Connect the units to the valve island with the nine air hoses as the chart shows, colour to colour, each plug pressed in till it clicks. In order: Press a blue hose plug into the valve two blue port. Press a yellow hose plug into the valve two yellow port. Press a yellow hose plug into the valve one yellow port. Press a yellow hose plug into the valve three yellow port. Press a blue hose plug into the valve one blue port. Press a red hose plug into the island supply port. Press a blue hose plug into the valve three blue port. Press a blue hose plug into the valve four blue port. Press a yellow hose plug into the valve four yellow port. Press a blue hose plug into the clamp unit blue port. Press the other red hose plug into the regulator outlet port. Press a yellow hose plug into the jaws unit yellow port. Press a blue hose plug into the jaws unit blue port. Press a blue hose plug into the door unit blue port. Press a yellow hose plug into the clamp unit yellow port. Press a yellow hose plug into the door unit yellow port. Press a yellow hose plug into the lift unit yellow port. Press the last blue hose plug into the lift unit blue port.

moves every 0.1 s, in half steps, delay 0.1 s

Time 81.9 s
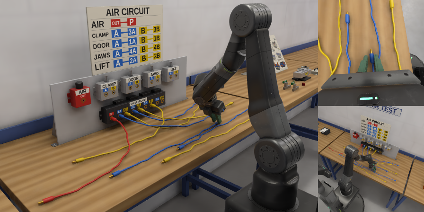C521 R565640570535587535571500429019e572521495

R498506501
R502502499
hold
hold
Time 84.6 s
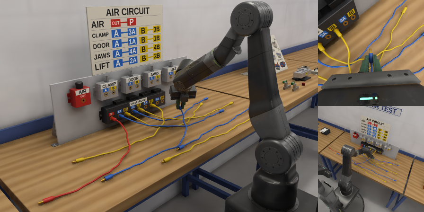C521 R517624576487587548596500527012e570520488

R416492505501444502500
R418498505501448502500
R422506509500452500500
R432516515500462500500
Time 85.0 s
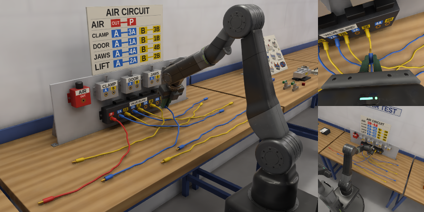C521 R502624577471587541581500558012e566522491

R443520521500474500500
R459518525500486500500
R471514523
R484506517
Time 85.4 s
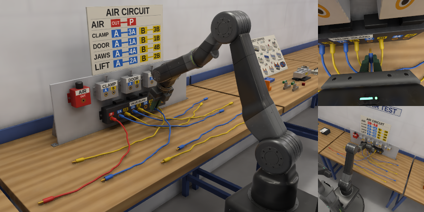C521 R490628582465587535571500571012e558527498

R491500509
hold
R500498500
R500498500
hold
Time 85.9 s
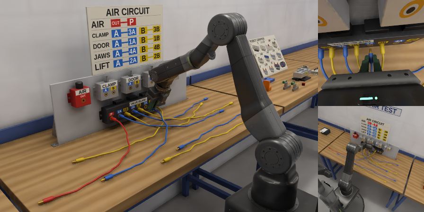C521 R488628584465587535571500571012e556528500

hold
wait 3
R504498498
hold
hold
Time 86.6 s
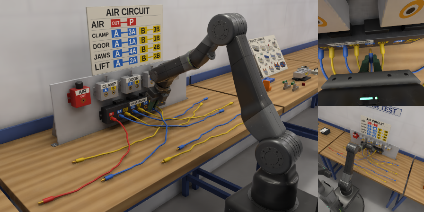C521 R488628584465587535571500571012e556529500

hold
R500498500
R497498504
R496498506
R495498507
R494500505
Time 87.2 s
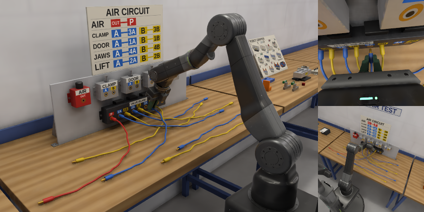C521 R488628585465587535571500571012e555529501

R494500505
R494498505
R495496507
R495498507
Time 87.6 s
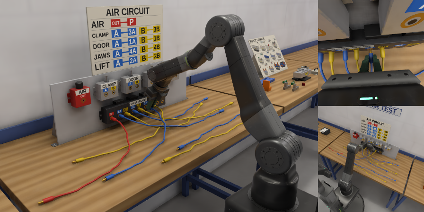C521 R486628586465587535571500571012e554530502

R493498508
R491498509
R492498511
R492500511
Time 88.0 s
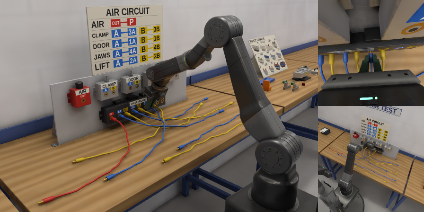C521 R485628588465587535571500571012e553531503

R488500512
R486500513
R484500517
R484500517
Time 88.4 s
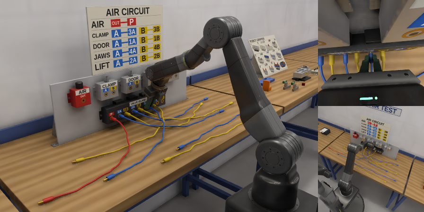C521 R484628588466588534571500571012e552532504

hold
R492498511
R495498507
R497498504
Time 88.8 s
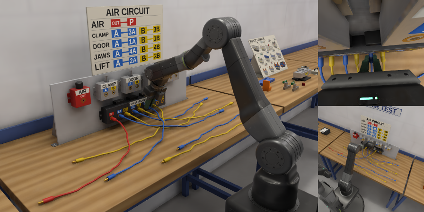C521 R484628589466588534571500571012e552532504

R498498501
R502498499
R505498496
hold
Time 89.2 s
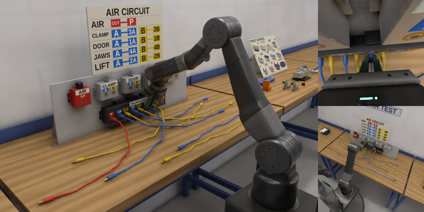C521 R484628589465587535571500571012e552531504

hold
R505498496
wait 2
R505498496500500500514
R504498498
hold
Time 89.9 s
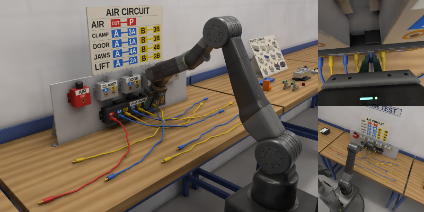C521 R484628589465586535571500571012e552531503

hold
R503498496
R503498496
R506492495
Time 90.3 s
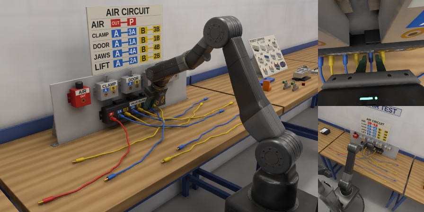C521 R484628588465587535571500571026e553531503

R509484491
R515474480500494500500
R520468468500488500500
R527470451500476500500
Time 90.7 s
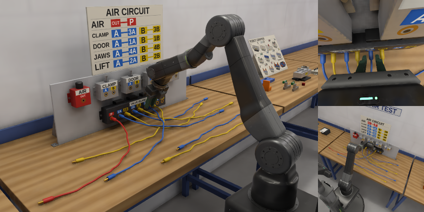C521 R486625586464587535569500572026e555529501

R533478435500464500500
R536490423500454500500
R536500414498448501500
R537506411497444499500
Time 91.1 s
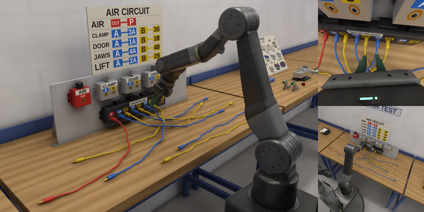C521 R492621573457586525550499587026e564523494

R538506410500444500500
R539506407500444500500
R541506406499442498500
R542508408497442499500
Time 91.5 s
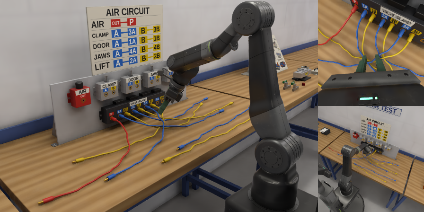C521 R500622554450586506511499599026e573519487

R543508410498442501500
R543508410500442500500
R543508410499444498500
R541510411497446499500
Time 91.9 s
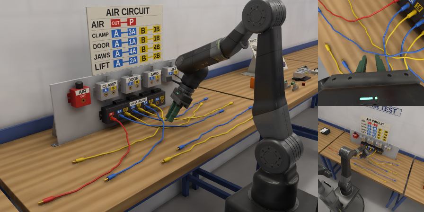C521 R509624535452586485469499595026e579517482

R541516415497446499500
R537522426499452498500
R531528440499462498500
R522526458500474500500
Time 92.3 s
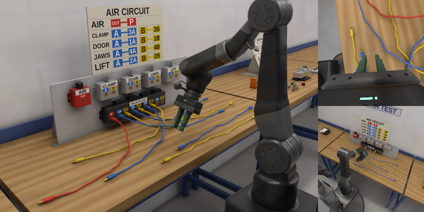C521 R517627518461587468436499577026e582516478

R515520475500484500500
R507510488
hold
hold
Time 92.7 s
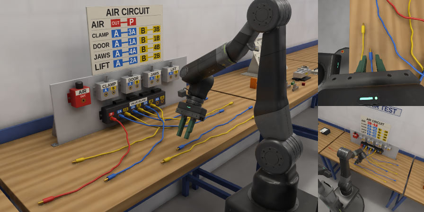C521 R520632511466587463426499568026e581516479

R500500500500498500500
hold
hold
hold
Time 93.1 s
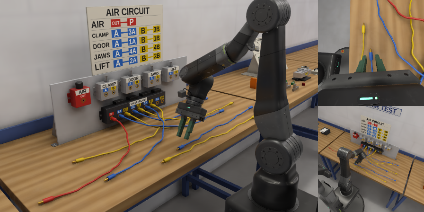C521 R520632511466587463426500567026e580516479

hold
R500504500
R499510498
R498520496
R497528495
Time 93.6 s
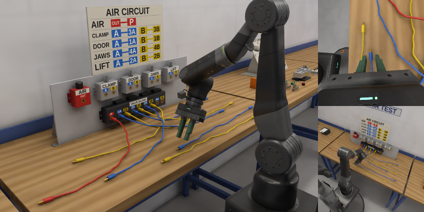C521 R520634511466587463426500567026e580516479

R496532493
R496530493
R497522495
R499514498500498500474
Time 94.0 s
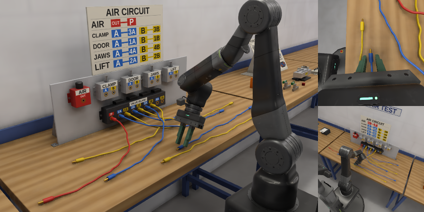C521 R519640510466587463426500567026e575518483

R500506500
hold
hold
hold
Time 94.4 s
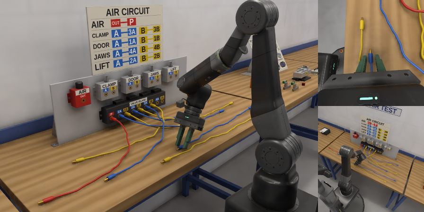C521 R519641510467587463425500566020e574518484

hold
hold
R502492499
R501482502500502500500
R498466514500510500500
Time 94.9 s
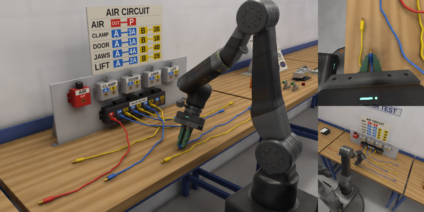C521 R519640510467587463425500566012e574518484

R496452529500518500500
R493446550500528500500
R489450570500538500500
R487466582500548500500
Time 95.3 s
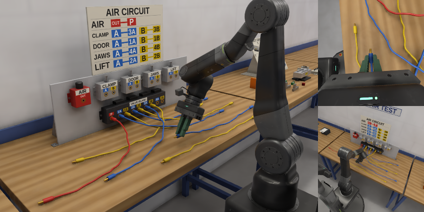C521 R518631518461587469437500578012e580516480

R486478589500552500500
R487488593500554500500
R488492595500554500500
R487494593502554499500
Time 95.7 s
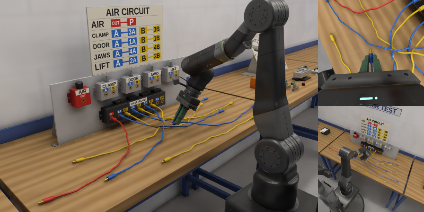C521 R515626537452587485471501596012e580517483

R487492593502554499500
R490492594503554501500
R490492594503554501500
R492494593502554499500
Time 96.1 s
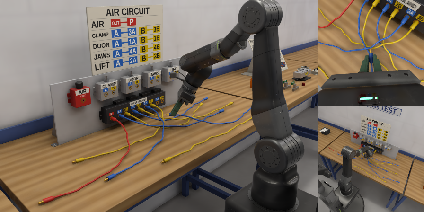C521 R512625558450587505510500599012e577518488

R492492593500554500500
R492494593500554500500
R491496591502552499500
R488504586503546501500
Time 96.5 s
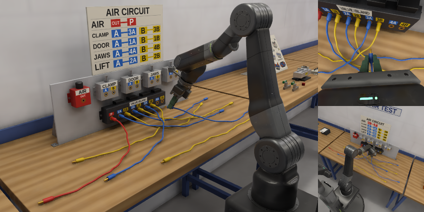C521 R510624578456587523548501588012e572521494

R484510577503540501500
R478516564502528499500
R474518551502518499500
R475514536
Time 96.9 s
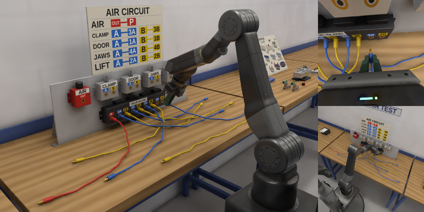C521 R506626594464587534569500572012e565526503

R480508523
R487504511
R493502504
R496498502
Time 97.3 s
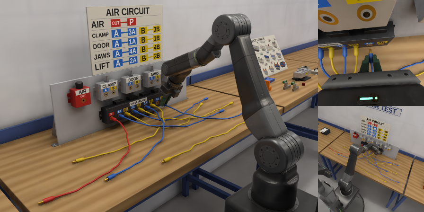C521 R503628599465587535570500571012e561529507

hold
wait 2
R500498500
R496498502499500498500
R494498505
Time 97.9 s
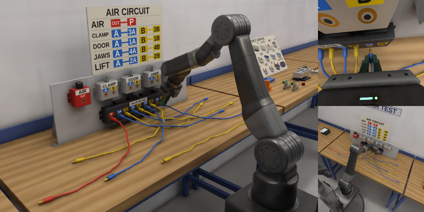C521 R502628599464587535570500571012e560530508

R492498506
R492498506
R492498506
R495498507
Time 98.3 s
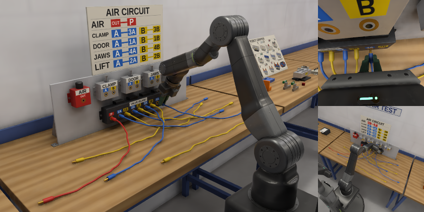C521 R500628601465587535570500571012e558531509

R495498507
R491498509
R490498512
R489498510
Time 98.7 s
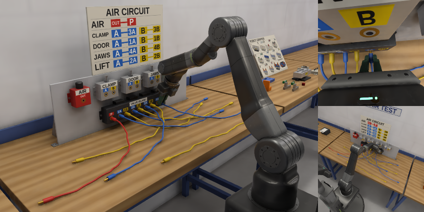C521 R499628602465587534570500571012e558532510

R488500512
R485500514
R484500517
R486500516
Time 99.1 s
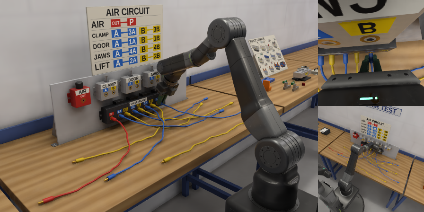C521 R498628603466588533570500571012e557533511

hold
hold
R493498508
R495498504
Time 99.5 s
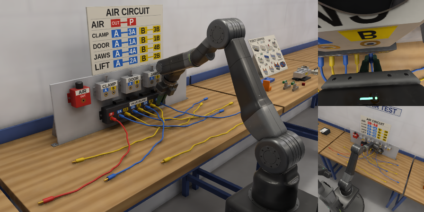C521 R498628603466588533570500571012e556533512

R499498503
R500498500
R503498496
hold
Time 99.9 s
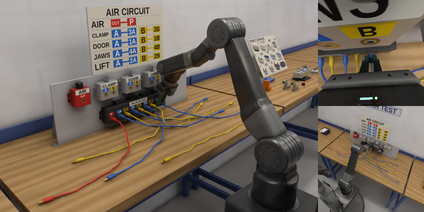C521 R498628603465587534570500571012e557533511

R505498496
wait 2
R503498496500500500514
R502498499
hold
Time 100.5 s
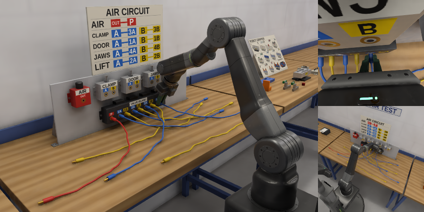C521 R498628603465587535570500571012e557532511

R502498499
R503498496
R505496496
R505492493
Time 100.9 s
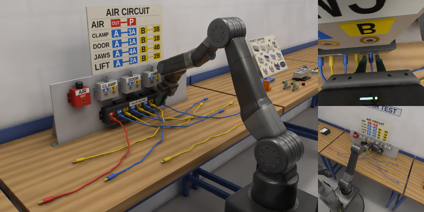C521 R498628603465587535570500571026e557532511

R508486494500502500500
R519476489500504500500
R533470486500510500500
R559470485500520500500
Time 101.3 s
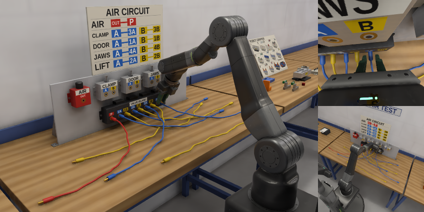C521 R500625601466587535571500570026e559530509

R583478484500530500500
R606488484500542500500
R619500484500550500500
R624504486500552500500
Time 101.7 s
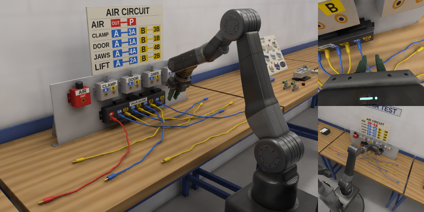C521 R517621598474587542585500553026e568525501

R626506485500552500500
R628506484500554500500
R628506484502554499500
R628506484501554497500
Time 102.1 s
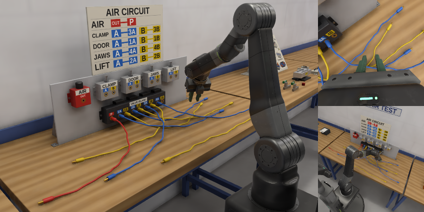C521 R543622595491587548599501517026e576520495

R627508483499554498500
R629508482499554498500
R629506482502554499500
R629506482502554499500
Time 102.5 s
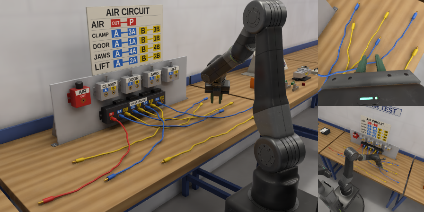C521 R571624592510587548598500478026e583519493

R626508481499554498500
R616512481499550498500
R605518482499546498500
R584524486499536498500
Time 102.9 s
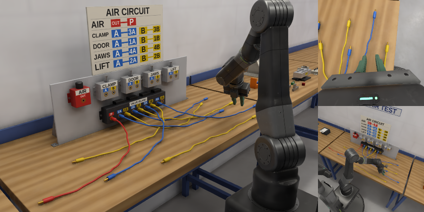C521 R597626588528587541582501443026e588518493

R562528490501526497500
R537522493501516497500
R518514496500508500500
R507506496500504500500
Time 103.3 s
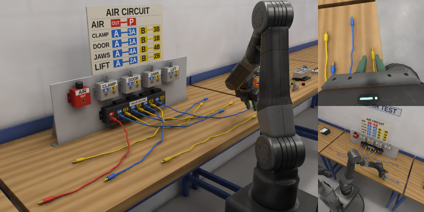C521 R611631586536587534569500427026e590520498

hold
hold
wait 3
R497498499
hold
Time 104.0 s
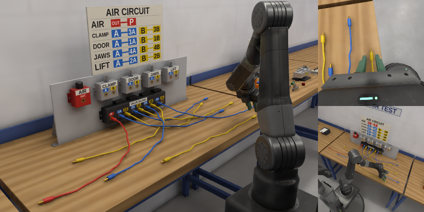C521 R612632586537587534568500426026e590520499

hold
hold
R500504500
R502510499
R503520501
